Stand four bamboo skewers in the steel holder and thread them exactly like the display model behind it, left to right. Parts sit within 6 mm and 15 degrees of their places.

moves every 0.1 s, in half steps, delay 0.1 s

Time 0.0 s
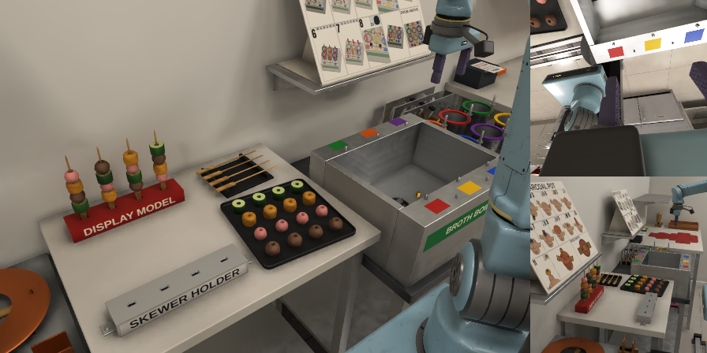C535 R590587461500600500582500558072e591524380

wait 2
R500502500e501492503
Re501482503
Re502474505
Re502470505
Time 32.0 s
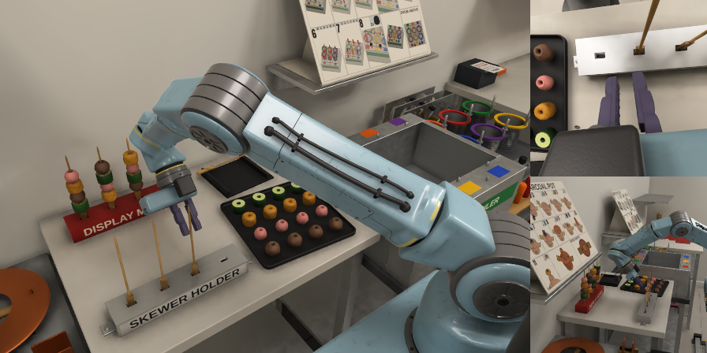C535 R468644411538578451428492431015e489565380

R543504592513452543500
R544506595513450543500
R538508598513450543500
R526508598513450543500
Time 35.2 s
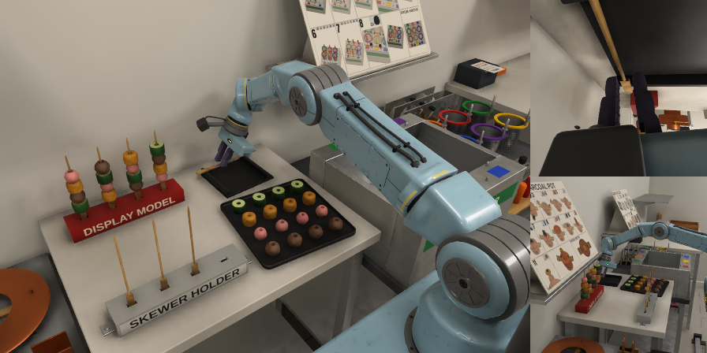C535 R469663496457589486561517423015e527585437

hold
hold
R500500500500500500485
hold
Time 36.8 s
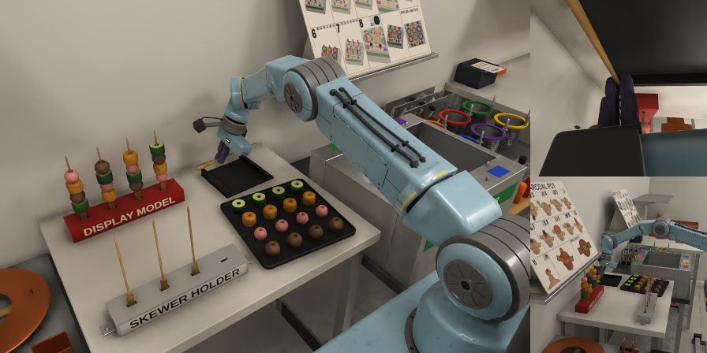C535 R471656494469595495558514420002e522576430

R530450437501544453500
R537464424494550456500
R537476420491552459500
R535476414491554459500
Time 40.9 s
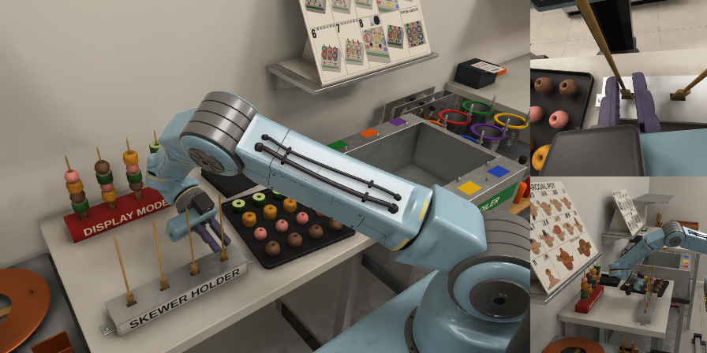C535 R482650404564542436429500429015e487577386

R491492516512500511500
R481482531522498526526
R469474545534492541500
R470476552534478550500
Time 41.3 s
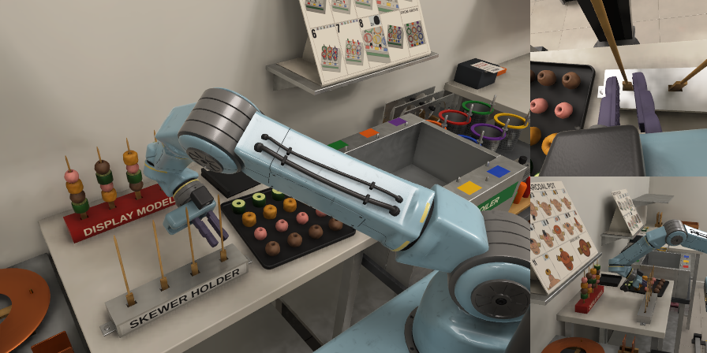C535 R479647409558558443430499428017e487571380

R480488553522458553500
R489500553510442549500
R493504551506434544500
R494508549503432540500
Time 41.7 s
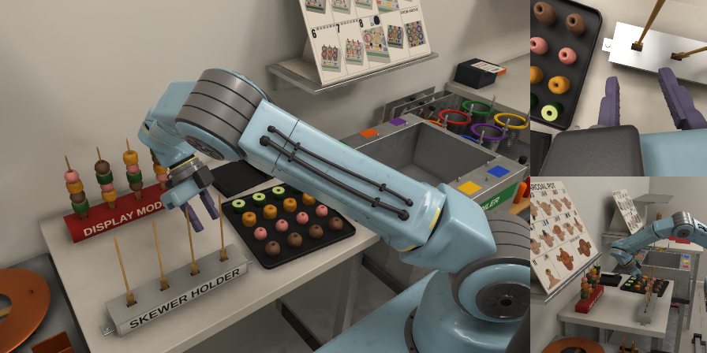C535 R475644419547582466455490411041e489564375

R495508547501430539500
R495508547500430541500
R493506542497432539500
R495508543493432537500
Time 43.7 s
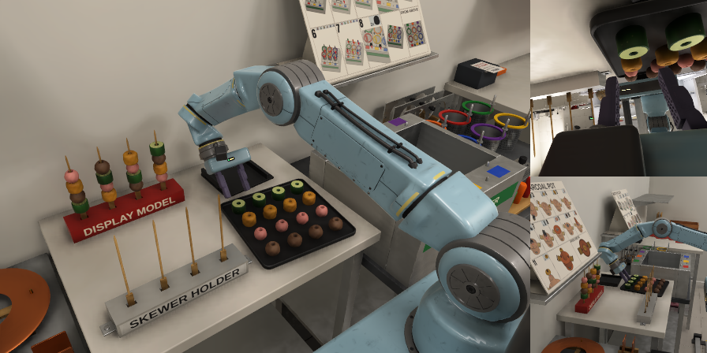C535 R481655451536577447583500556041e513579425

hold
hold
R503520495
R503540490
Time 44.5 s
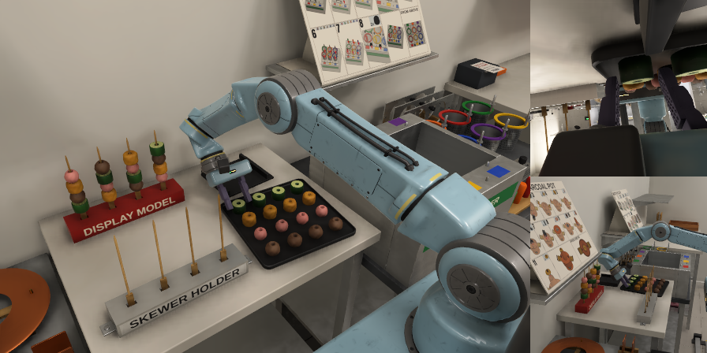C535 R482664449537577448582500558041e512583425

hold
R500498500500500500487
R500500500
hold
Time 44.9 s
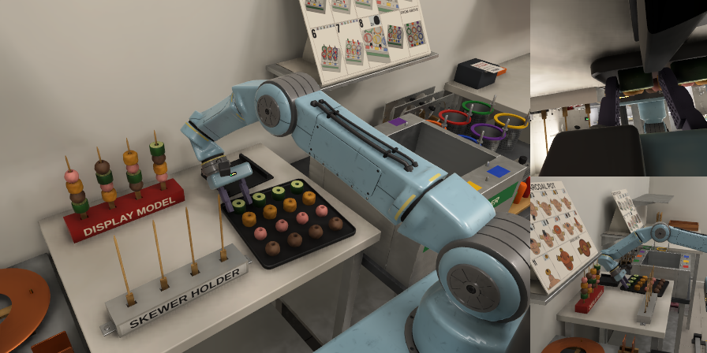C535 R482665450537577448582500558037e512584426

hold
R500500500500500500492
hold
hold
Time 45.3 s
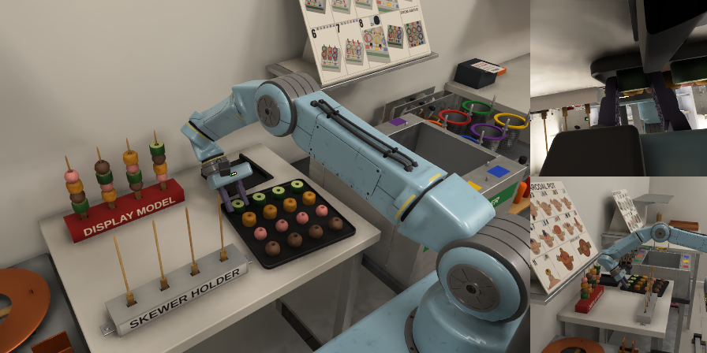C535 R482665450537577448582500558031e512584426

R500500500500500500505
hold
hold
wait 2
R500478500
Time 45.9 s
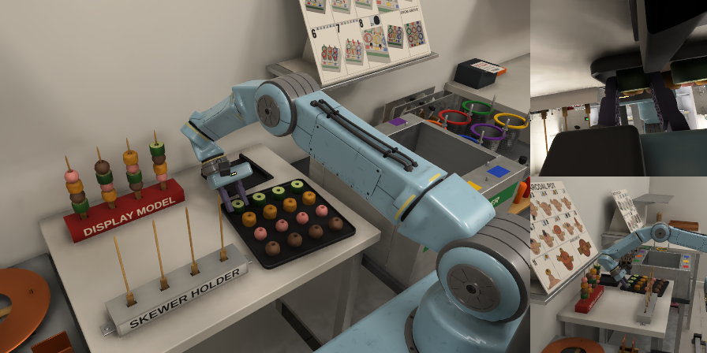C535 R482665450537577448582500558030e512584426

R497454496
R492432482
R483420468
R475420450
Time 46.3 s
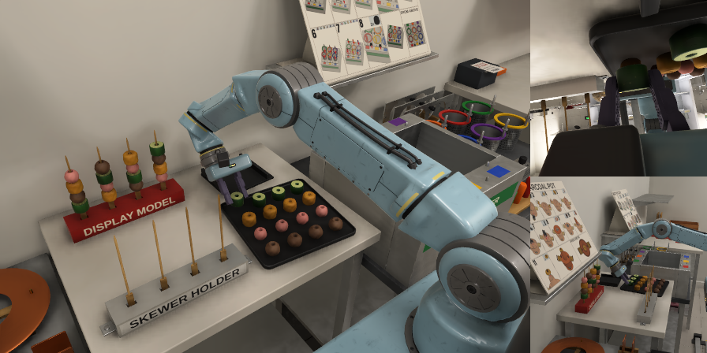C535 R481654447537577448582500558030e513573422

R468428437
R464434433
R462434432
R464436433
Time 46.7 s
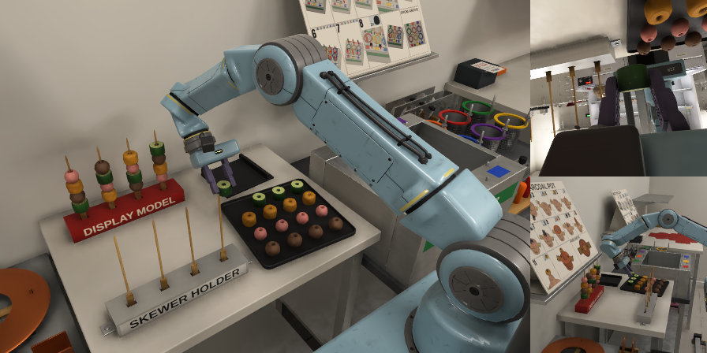C535 R474639434537577448582500558030e511561413

R463436430
R461440424
R460446426
R460450423500498500500
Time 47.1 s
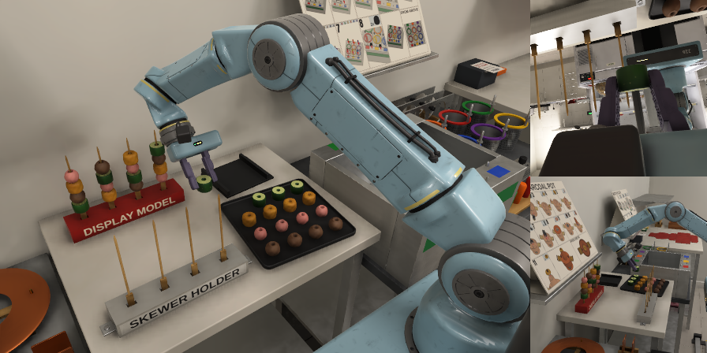C535 R466625418537577448582500557030e509552403

R459454421
R458458418
R456462422
R465472435
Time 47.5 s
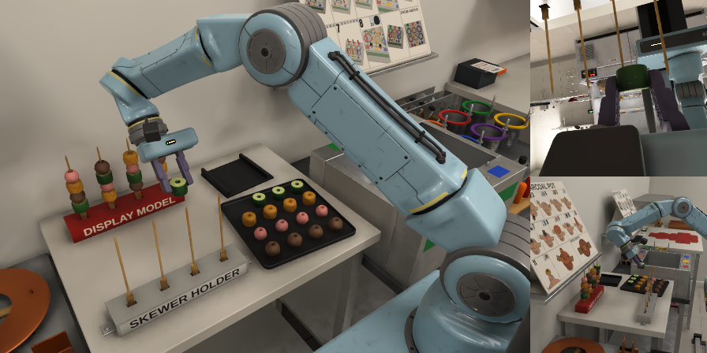C535 R457616401537577448581500558030e507547393

R476482453
R486490476
hold
hold
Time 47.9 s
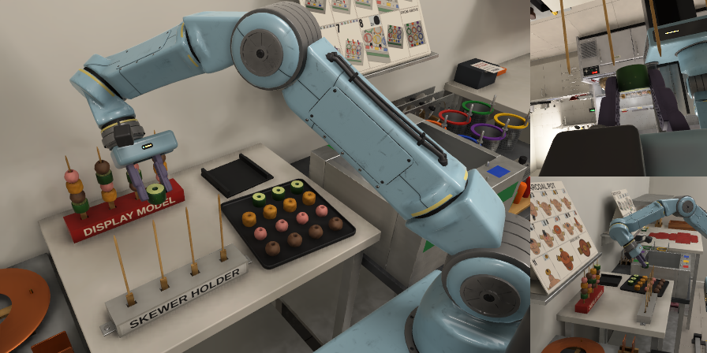C535 R452612392537577448581500558030e505546390

R502502501
hold
R497500496
R487500482
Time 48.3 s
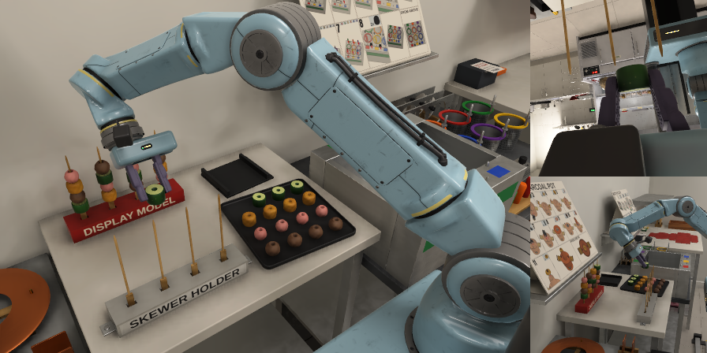C535 R452612392537577448581500558030e505547390

R473500462
R455502439
R445504425
R454508434
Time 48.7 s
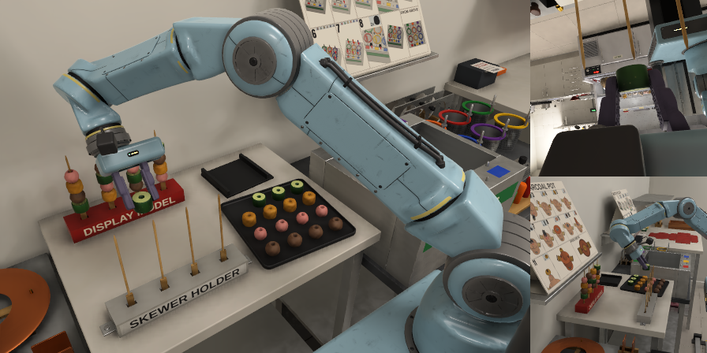C535 R445613383537577448581500558030e500550384

R467510455
R483520477
R491528491
R498538499
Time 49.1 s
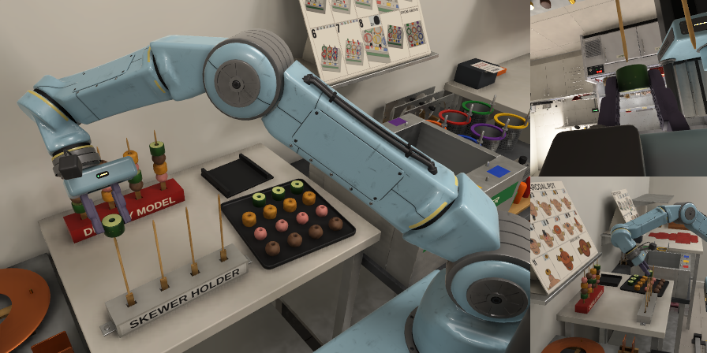C535 R439615374537577448581500558030e497553381

R499544502
R497554501
R497566501
R497578501
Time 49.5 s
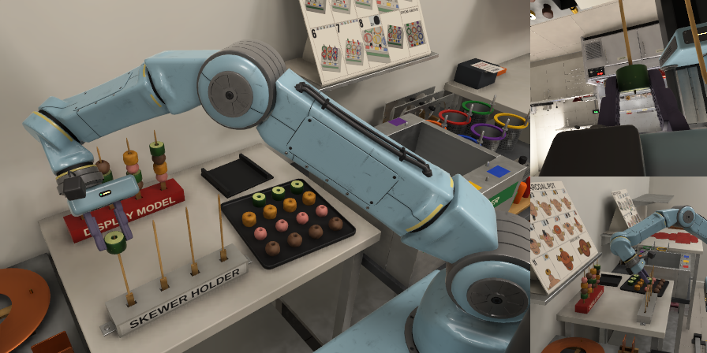C535 R438624374537577448581500558030e494557382

R498582499
R498582499
R500578500
R502562501
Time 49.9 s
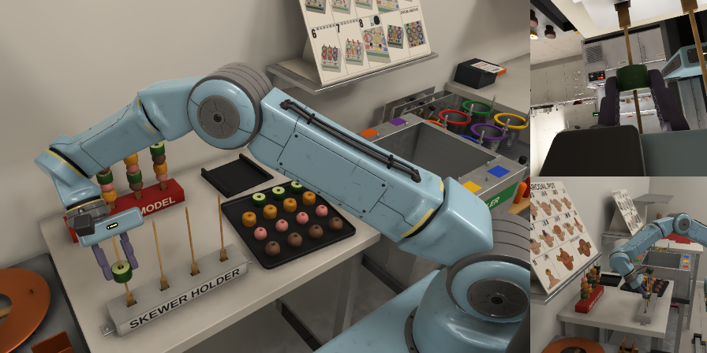C535 R438644374538577448581500558030e489568384

R500538500
R500518500
hold
hold
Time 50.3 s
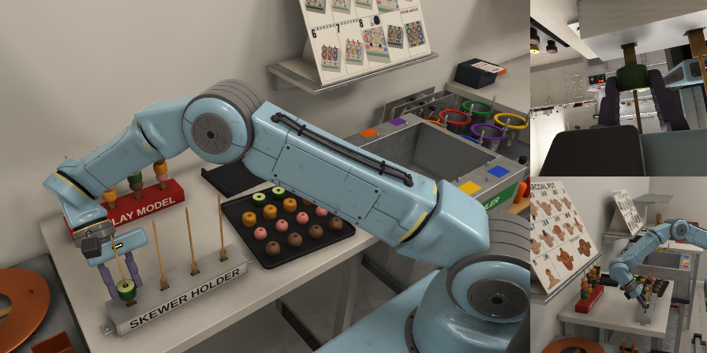C535 R438651374537577448581500558030e488571384

R500502500500500500510
hold
hold
R500498500
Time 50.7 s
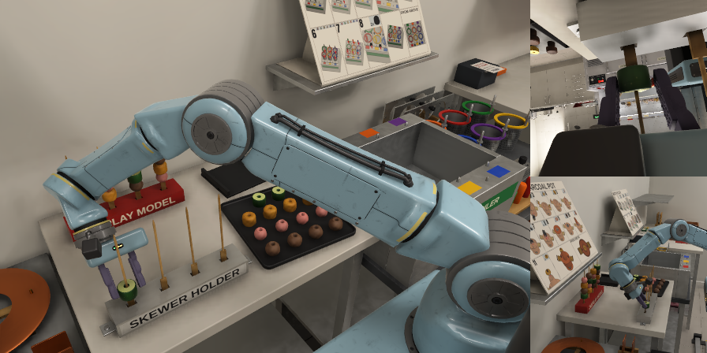C535 R438652374538577448581500558041e488571384

R496498503
R485498515
R472500530
R463500551
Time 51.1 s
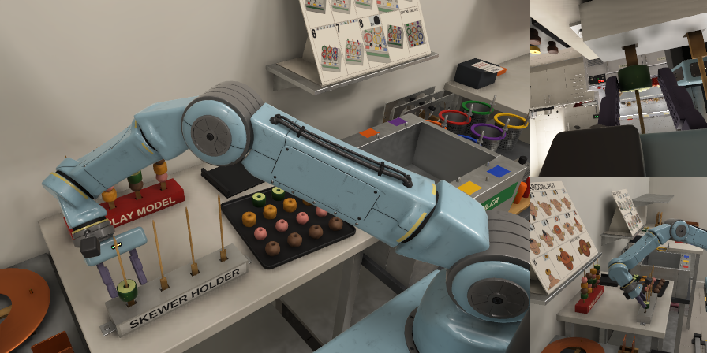C535 R436651376538577448581500558041e487575385

R465502561
R489504567
R520504563
R553502563
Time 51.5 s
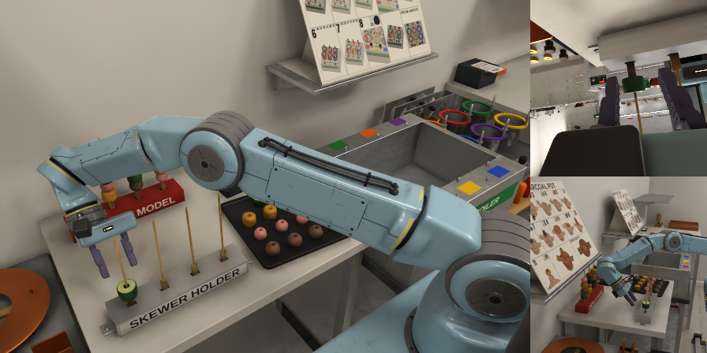C535 R431652387538577448581500559041e486586389

R572502560
R585502562
R587502561
R587502561
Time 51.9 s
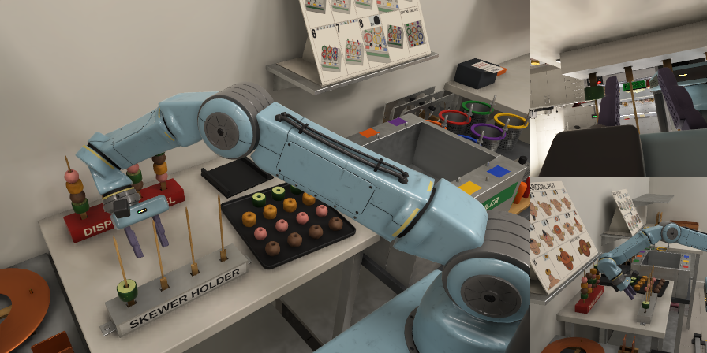C535 R445652401537577448581500558041e493575398

R587502561
R590504560
R590504556
R594504540500500500500
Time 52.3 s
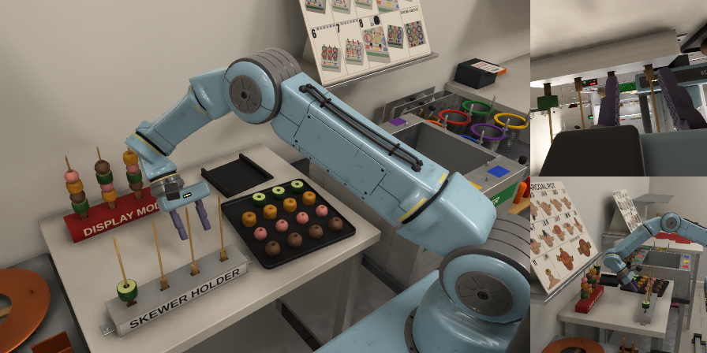C535 R464653414537577448581500558041e502566406

R603508524
R602508501
R600510484
R584508475
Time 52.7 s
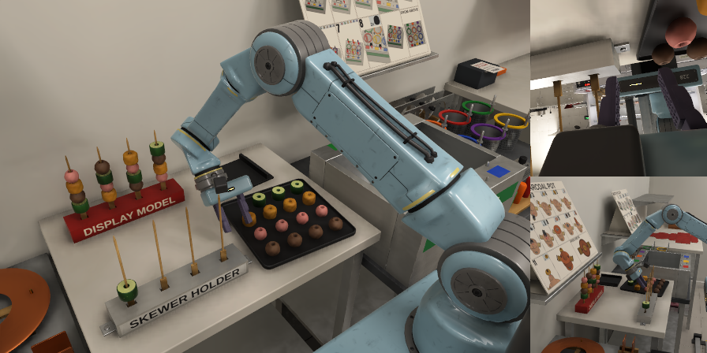C535 R486655420537577448581500558041e512557411

R563506475
R534504484
R511502492
hold
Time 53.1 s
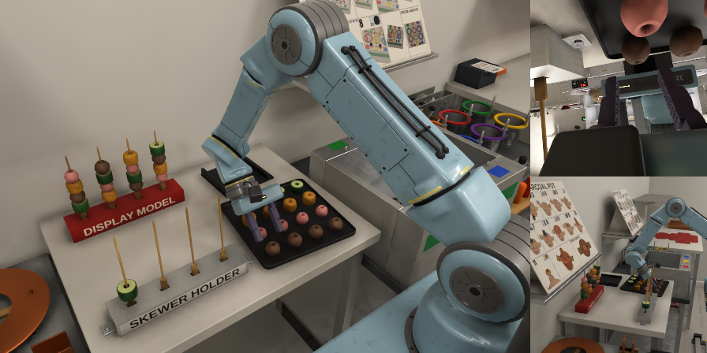C535 R500656415537577448581500558041e517550410

hold
R506518497
R510536494
R511544497
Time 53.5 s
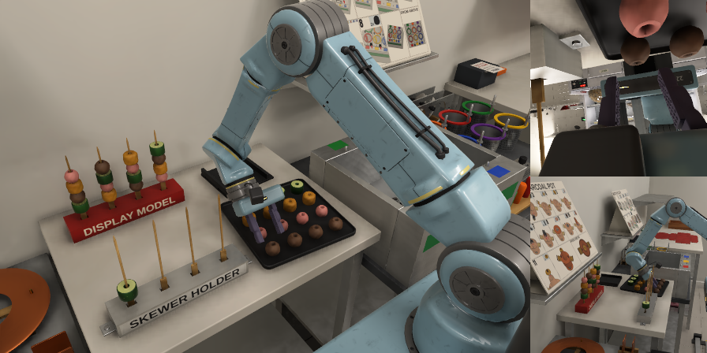C535 R501659414537577448581500558041e516552411

R509538500
R504522500
hold
R500500500
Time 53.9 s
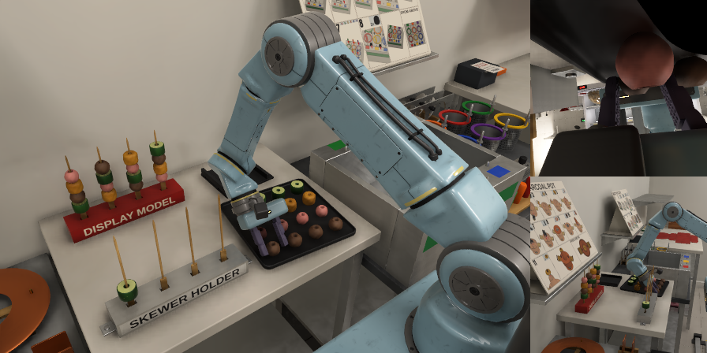C535 R503665414537577448581500558041e515556413

R500500500500500500486
hold
hold
hold
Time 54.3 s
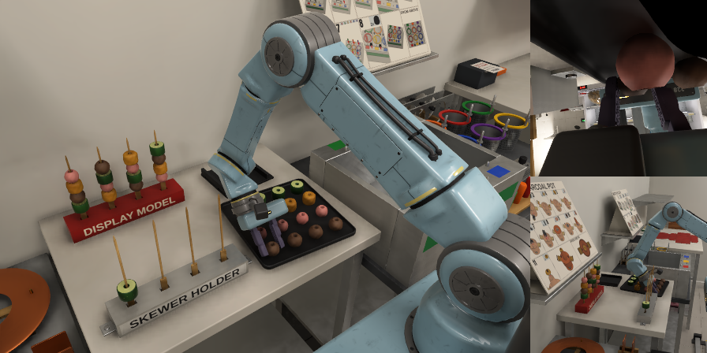C535 R503665414537577448581500558031e515556413

R500500500500500500492
hold
hold
hold
R500476500500500500504
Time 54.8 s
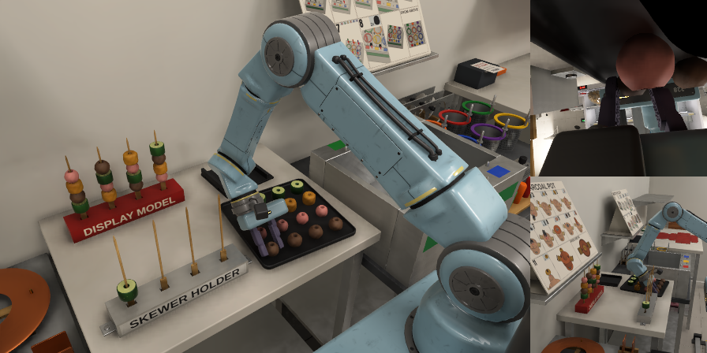C535 R503665414537577448581500558029e515555413

R499448502
R495420502
R487406502
R478396502
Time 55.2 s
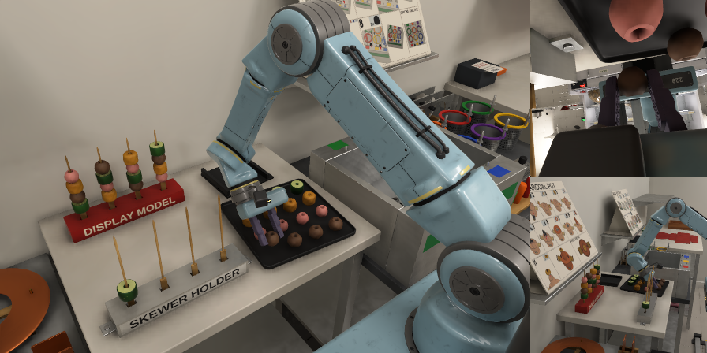C535 R502653414537577448582500558029e520545408

R473396504
R467396502
R462400500
R450408491
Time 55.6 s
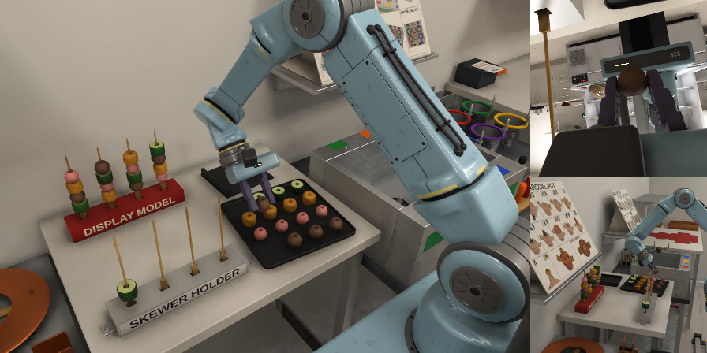C535 R495630415537577448582500558029e525536401

R438420480
R422438467
R412460457
R408480452
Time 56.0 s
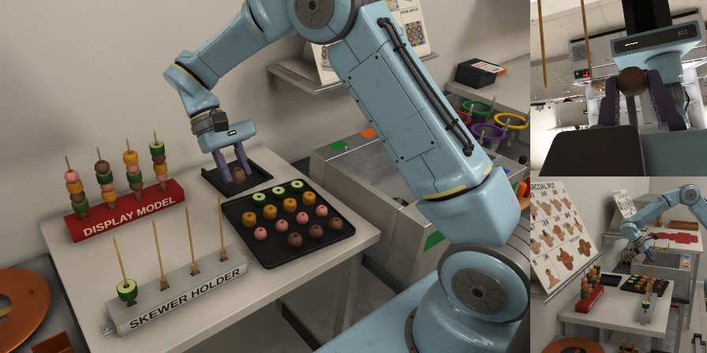C535 R481614410537577448581500558029e521535396

R403492448
R407500445
R412502448
R425500457
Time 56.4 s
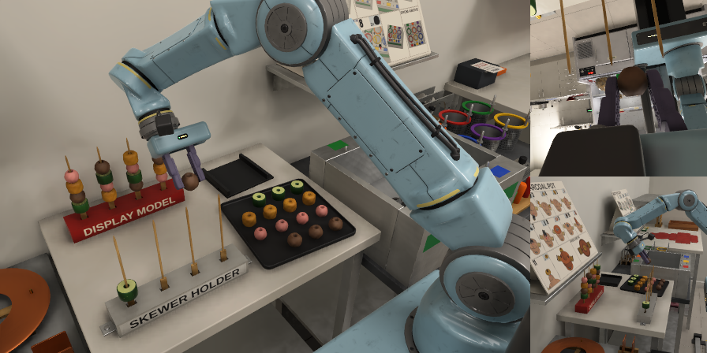C535 R461612398537577448581500558029e509543392

R445500468
R472502485
R491500495
hold
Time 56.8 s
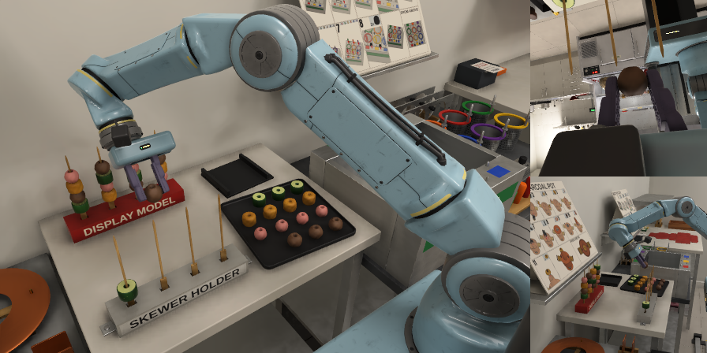C535 R451613392537577448581500558029e505548391

R500500500
R497500496
R485500481
R472500460
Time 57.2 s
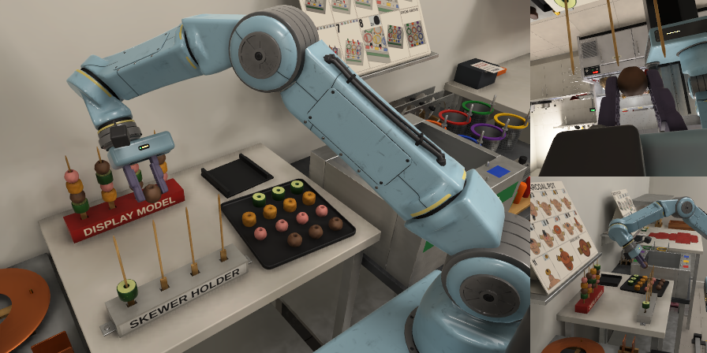C535 R451612392537577448581500558029e505548391

R456502438
R450504425
R457508436
R471514457
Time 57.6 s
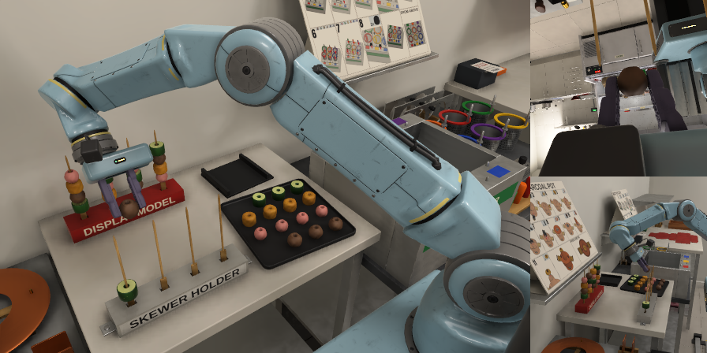C535 R441613378537577448581500558029e498552383

R485520481
R495530493
R500542500
R499552502
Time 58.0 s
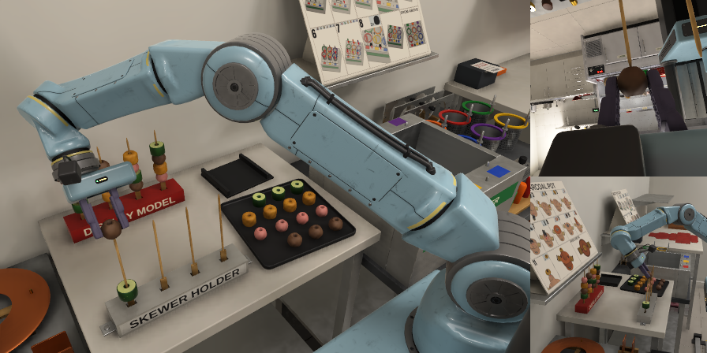C535 R439619374537577448581500558029e495555382

R499566502
R500580500
R500586500
R500578500
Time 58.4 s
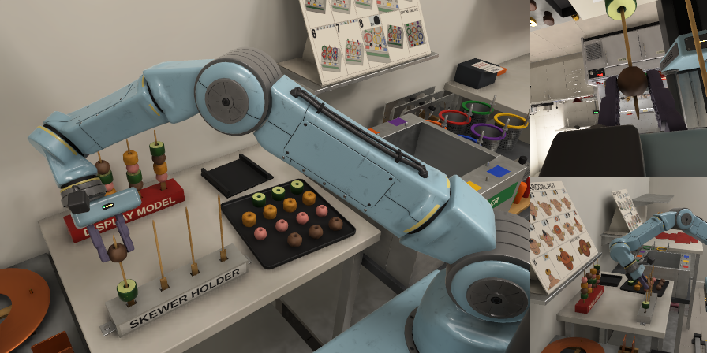C535 R438634374537576448581500558029e492562384

R500562500
R499540502
R499518502
R500506500
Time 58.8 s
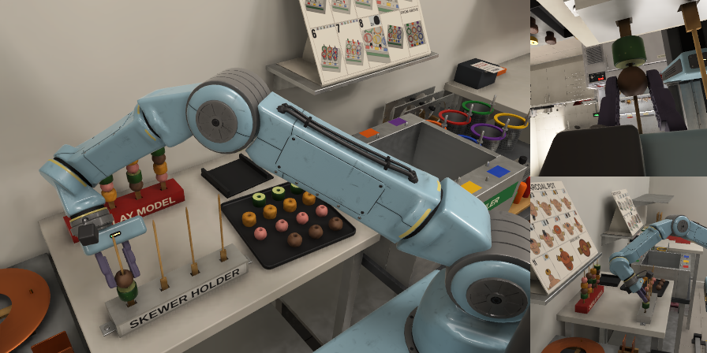C535 R438646374537577448581500558029e490567384

hold
hold
R500502500500500500510
hold
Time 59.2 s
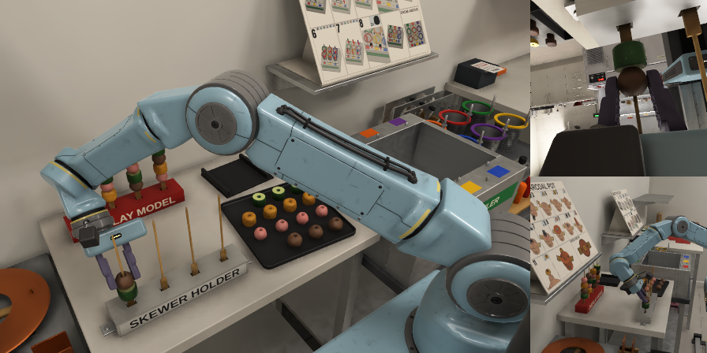C535 R438646374537577448581500558029e490568384

R500500500
hold
R496498503
R486500513
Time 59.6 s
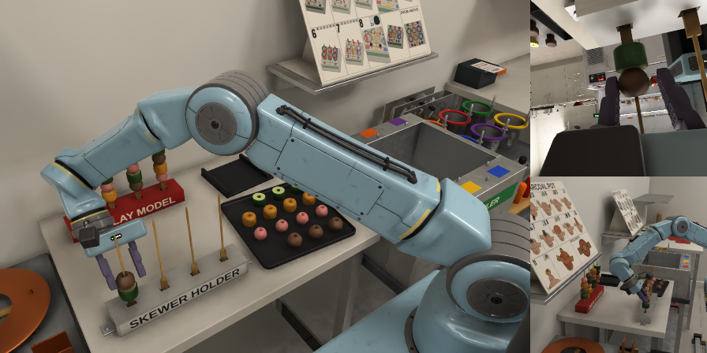C535 R438646374537577448581500558039e490568384

R474500527
R469500545
R476502557
R503506558
